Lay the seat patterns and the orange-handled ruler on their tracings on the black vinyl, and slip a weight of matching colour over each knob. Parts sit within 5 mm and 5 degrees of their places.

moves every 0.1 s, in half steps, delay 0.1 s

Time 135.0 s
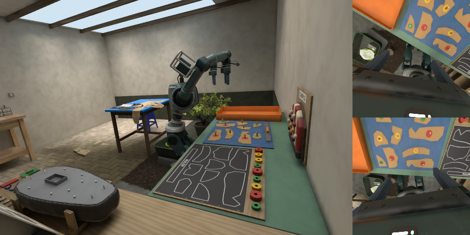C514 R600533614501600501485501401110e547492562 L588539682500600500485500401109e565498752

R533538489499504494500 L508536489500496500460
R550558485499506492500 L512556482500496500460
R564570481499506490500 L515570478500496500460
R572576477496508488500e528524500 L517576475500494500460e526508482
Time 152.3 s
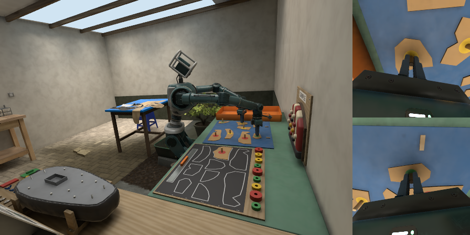C514 R645632575501600500481500402010e576553555 L646633660501600500434500425011e599550713

R500496500 L500496500
R500472500 L500472500
R500446500500502500500 L500446500e499464506
R500434498500508500500 L500434498500498500500
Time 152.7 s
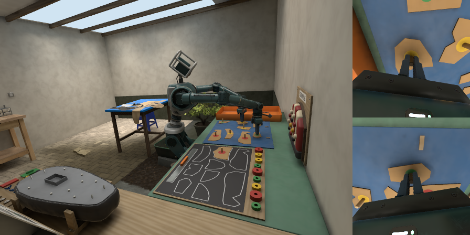C514 R645627575501600500481500402010e576552554 L646628660501600500434500425011e599549713

R500438498500518500500 L499438492500494502500
R499458496500544500500 L496456482500486502500
R499480496500570500500 L494476473502478500500
R499494494500586500500 L493490465500474500500
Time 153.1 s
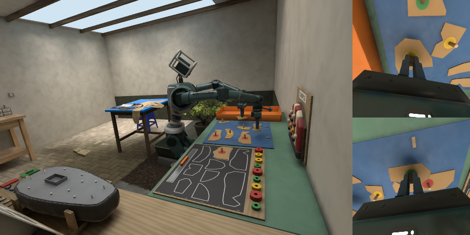C514 R645616574501600500458500409010e575544552 L646617658500600500440500420011e598542713

R499498494500594500500 L493496461500470500500
R501500494500598500500e501490504 L493500461500470500500
R501500494500598500500 L493500461500470500500e501496465
R499498494500598500500 L493500463500470500500e499490466
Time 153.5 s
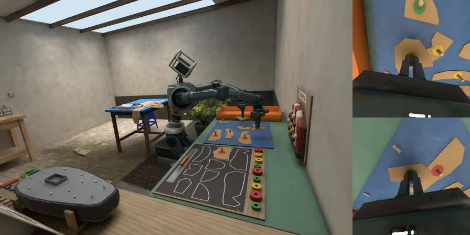C514 R645616573501600500408501460010e575543552 L644616649500600500459500409010e599541707

R497500494500598500500 L493498461500470500500e500498468
R499500494500598500500 L493500461500470500500e500506470
R501500494500596500500 L493504463500470500500e499502466
R499500494500590500500 L493504465500472500500e498500468
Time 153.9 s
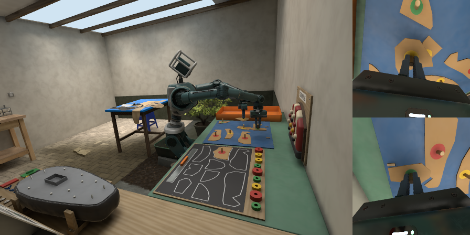C514 R644616572500600500405500533010e575541552 L642616641500600500482500402010e599541700

R499500496500580500500 L494502469500476500500
R500500498500554500500 L495502478500484500500
R500500498500528500500 L496502488500492500500
R500500500500512500500
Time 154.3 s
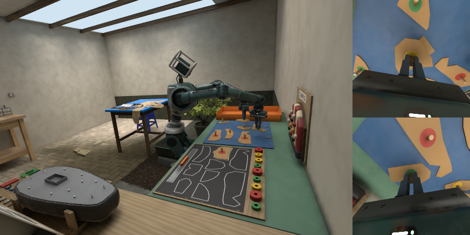C514 R644616571500600501433500574010e575540553 L641617635500600500498500400010e599541694

R500500500
hold
hold
B500499498
B500496491
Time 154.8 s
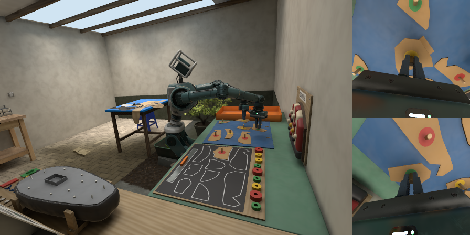C514 R644616571500600501435500576010e575540553 L641617635500600500498500400010e599541693

B500492481
B499488470
B499485460
B499482452
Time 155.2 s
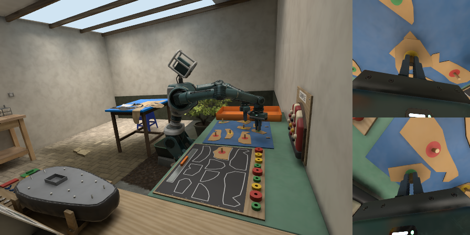C514 R638616557500600500441500580010e569540546 L639617621500600500491500400010e600541685

B499478445
B499476438
B498474432
L500498500499498498500 B498472428
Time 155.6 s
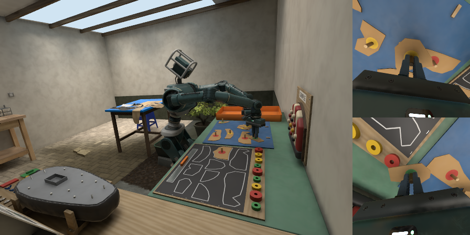C514 R618616525501600500456500590010e549540527 L630617587500600500473500404010e603541659

B498470425
L500500500500500500500 B498470422
B497469421
B497469421
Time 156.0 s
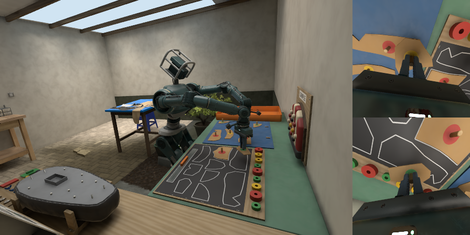C514 R582616488501600500478500598010e517540507 L609617546500600500452500412010e600541623

B498471424
B498472427
B498474432
L500498500 B498476438
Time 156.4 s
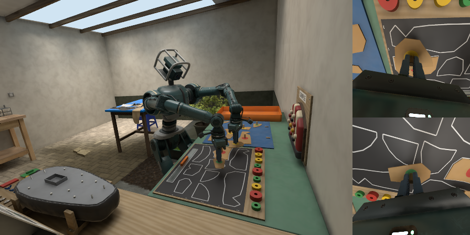C514 R540616461501600500501500600010e480540494 L580617512500600500433500426010e588541587

B499478444
B499481452
B499485461
B500489470
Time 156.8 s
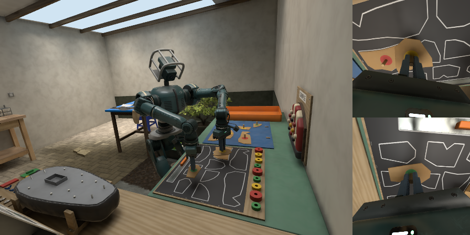C514 R507616449501600500517500598010e451540491 L554617492500600500422500438010e574541564

B500492480
B500496490
hold
hold
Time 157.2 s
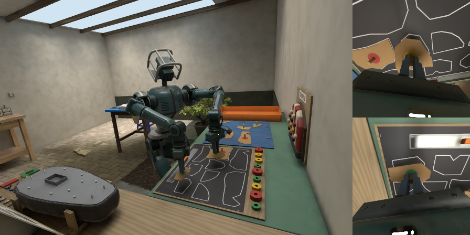C514 R496616446501600500523500597010e440540491 L545617486500600500419500442010e567541555

hold
hold
R498502499 L498502499
R495514497 L493514496500502500500
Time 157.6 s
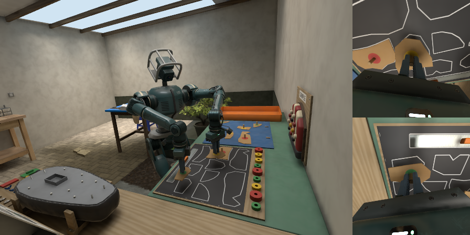C514 R497616446501600500522500597010e440540491 L546617486500600500419500442010e568541556

R491530495498502499500 L490530492498504499500
R491546495498504499500 L490544492
R493552496 L494552494
R497550496 L497550496
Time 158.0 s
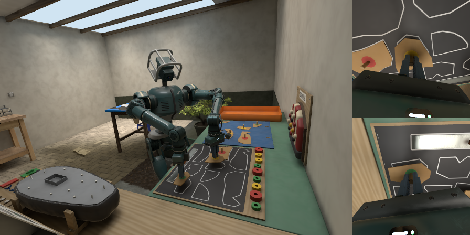C514 R495623445501600499524500597010e440543491 L544624485500600500418500443010e566545554

R501540498 L498542499
R502526501 L499526502
R500512500 L502512501
R500504500
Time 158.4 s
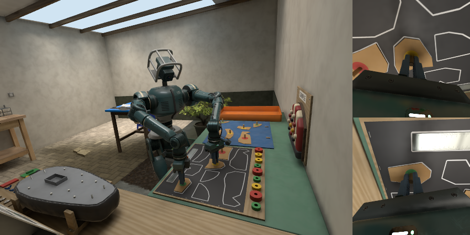C514 R495631445501600499524501597010e442549491 L544632485500600499418500443010e564551553

L500502500
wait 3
R500500500500500500519 L500502500500500500519
hold
hold
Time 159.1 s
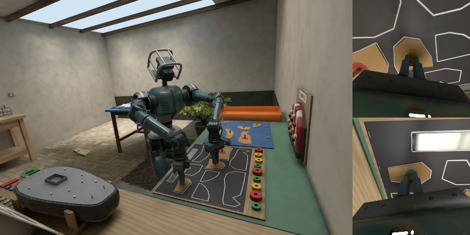C514 R495631445501600499524500597012e442549491 L544632485500600499418500443016e564552553

hold
R500496500 L500494500
R500476500 L500474500
R500454500 L502454501
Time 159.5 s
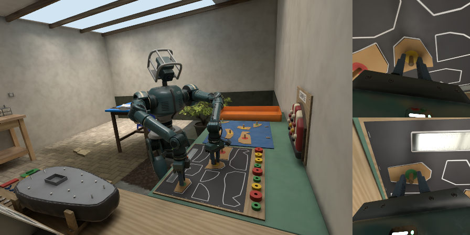C514 R495631445501600499524501597029e442549491 L544632485500600499418500443029e564552553

R503444506500494500500 L506444501500502500500e510460508
R509446521500482500500 L516446504500506500500e513458509
R521460548500460500500 L542462511500512500500
R535476574500436500500 L569478520500520500500
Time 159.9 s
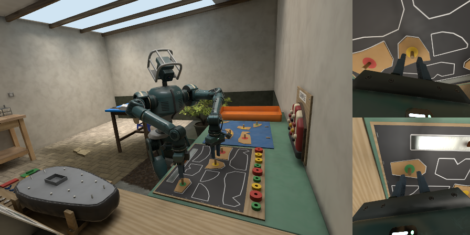C514 R496620447501600499518501598029e439542491 L546621485501600499417500445029e567544555

R544488590502420501500 L586488522502524501500
R548490599502414501500e513478505 L592490523500526500500
R550494605502412501500e519482506 L593496526500528500500
R548496604500412500500e524486506 L593498526500528500500
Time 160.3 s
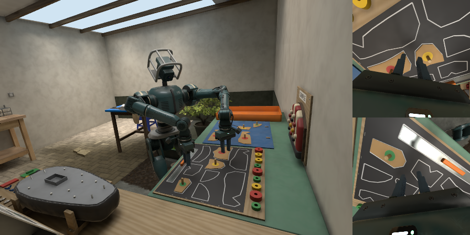C514 R505616466501600500462501593029e439536491 L563618490500600499408500460029e577542562

R548500604502412501500 L596500525502526501500
R548502604502412501500 L594502524503526499500e527508526
R548506604502412501500 L594504524501528498500e523506524
R549508602500412500500 L593506526500528500500e522510526
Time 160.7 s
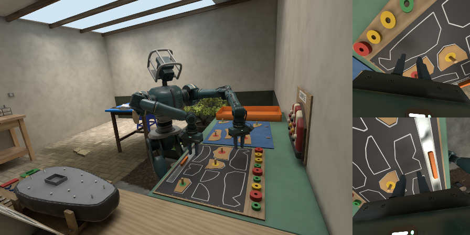C514 R516616489500600500412500548029e446534493 L584617495500600500402500480029e585544569

R546508596501418498500 L587508525500524500500e517512519
R539508583503428499500 L575508521500522500500
R524506556502452501500 L550504513501516498500
R513502530500476500500 L526502507501508498500
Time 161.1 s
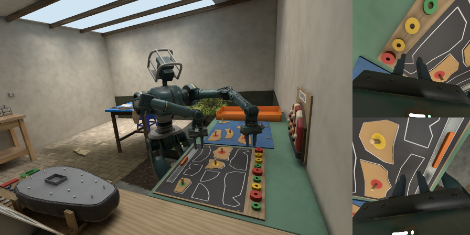C514 R525618510500600500401500487029e457536496 L603619501500600500400500499029e589546573

R505500512500490500500 L511500501
hold
hold
L498500499
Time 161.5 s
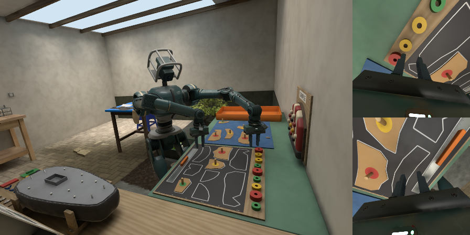C514 R527618514500600500403500476029e460536497 L607619502500600500400500503029e589547573

B500501501
B500503505
B499508513
B498513523
B497518533
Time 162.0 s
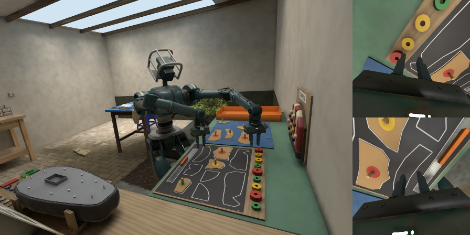C514 R530618516500600500403500474029e463536498 L609619505501600500400501501029e591547576

R502500501 B496523541
B495528548
B495531553
B494533558
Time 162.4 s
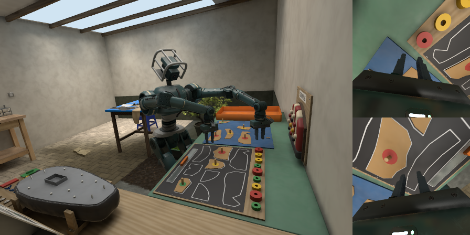C514 R548618529500600500407500463029e484536504 L628619528501600500401501489029e601547597

B494534561
B493535562
B493535562
B494534561
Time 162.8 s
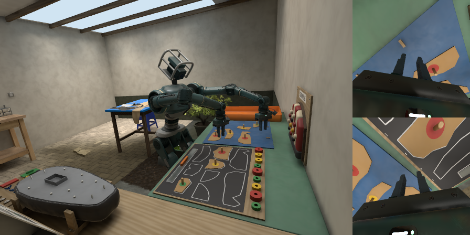C514 R573618555500600500416500446029e514536518 L652619568500600500404500470029e612547631

B494532557
B495529552
B495526546
B496522539
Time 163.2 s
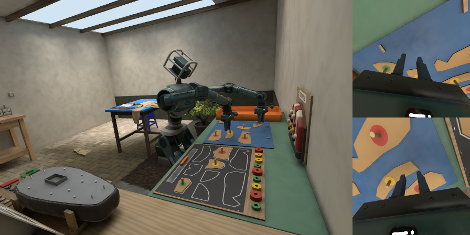C514 R591618583500600499426499432029e540536536 L667619610500600500411500454029e617547665

B497518531
B499512522
B499507513
hold
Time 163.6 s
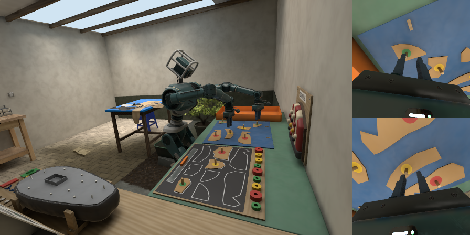C514 R599618600500600499434499425029e553536548 L672619635500600500416500445029e617547684

hold
hold
hold
hold
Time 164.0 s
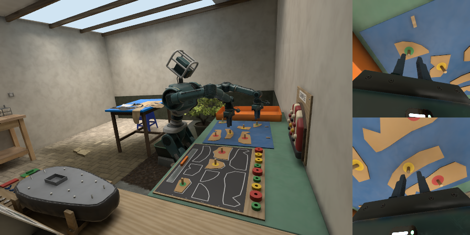C514 R599618601500600500434500425029e554536549 L672619636500600500417501445029e616547685

hold
hold
R504510504 L501510506
R507520510501500497500 L502520513
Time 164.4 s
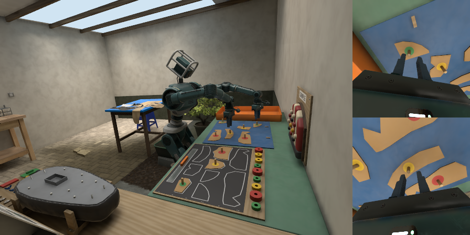C514 R600618601500600500434500425029e554536549 L672619637500600500417501445029e616547685

R507532510 L502532513
R505540506 L501540506
R504542503 L501544502
R500538500500498500500 L500540500
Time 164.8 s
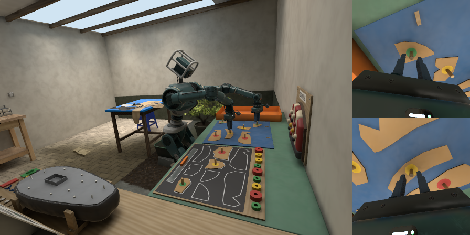C514 R601626603501600500434501425029e556541551 L672627639500600500417500445029e616551686

R500530500 L500528500
R500518500 L500518500
R500508500 L500508500
hold
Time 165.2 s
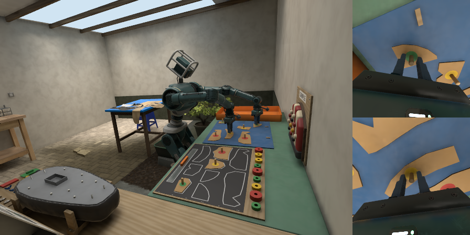C514 R601632603501600500435500424029e557545552 L672632639500600500417500445029e616555684

hold
R500500500500500500471 L501500502500500500471
hold
hold
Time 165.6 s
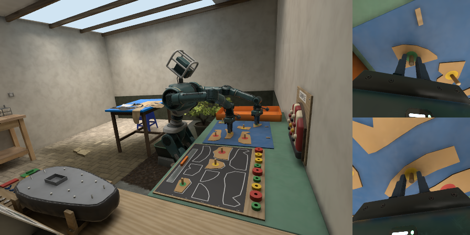C514 R601632603501600500435501424024e557545552 L672632639500600500417501445020e616555684

hold
hold
hold
R500496500 L500496500
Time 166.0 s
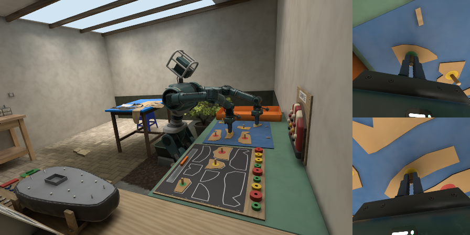C514 R601632603501600500435501424010e557545552 L672632639500600500417500445010e616555684

R500472500 L500472500
R500446500 L499446498498498501500
R498434496500498500500e497480495 L492432493498494501500e501454515
R499436489500494500500e488462488 L479434484500486500500
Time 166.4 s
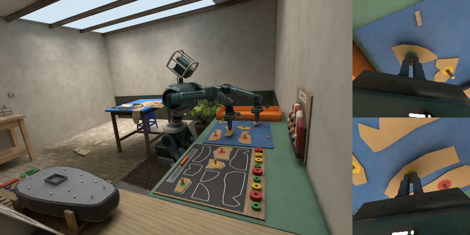C514 R601624603501600500435501424010e556541551 L672625639500600500417500444010e616552686

R499456471500482500500 L455454464500466500500
R499478458501474502500 L430476445501446502500
R499494453501470502500 L419490435501438502500e496468488
R500500455500470500500 L422500436501440502500
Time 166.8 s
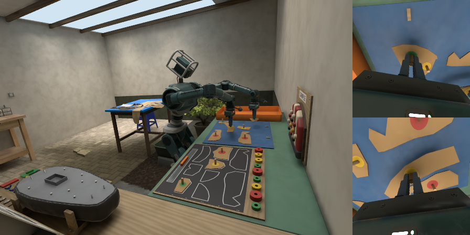C514 R601616596500600500447500415010e552536546 L660616630500600500438500422010e616543688

R500502469498480501500 L445504456500458500500
R501502484498490501500 L471504477498478501500
R501502493 L489502492498490501500
R499500498500498500500 L496500497
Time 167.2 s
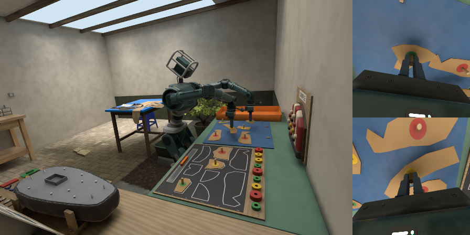C514 R601616590500600500459500409010e549537542 L650617621500600500461500408010e616540685

hold
hold
hold
B500497495
B499491485
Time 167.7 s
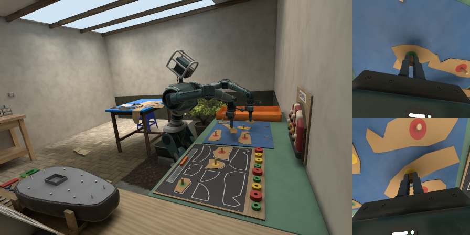C514 R601616590500600500459500409010e549537542 L650617621500600500462499408010e616540685

B497484475
B496479466
B495475459
B495471452
